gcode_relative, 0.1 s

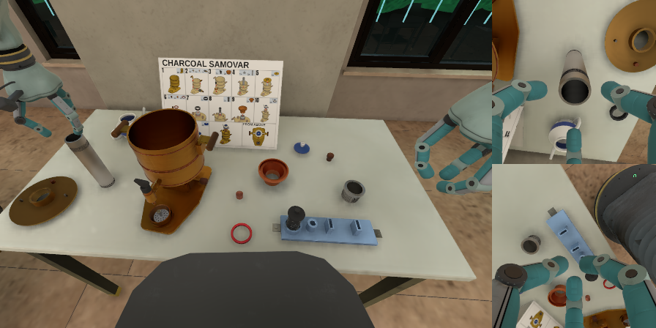R 314 -307 308, 0 0 -100, -37 93 0, 15, tips 0 -16 146, 13 7 146, -13 8 146. L 550 437 234, 0 0 -100, -59 81 0, 64, tips 0 40 147, 35 -20 146, -35 -20 147. Base. Camera 104 -1 572, 67 -1 -74, -2 -100 0

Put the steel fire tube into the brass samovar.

T1 G91 G1 X0.0 Y0.0 Z0.0 A0.0 B0.0 C0.0 S14.5
T2 G91 G1 X0.2 Y0.3 Z-4.4 A0.0 B0.0 C0.0 S63.8
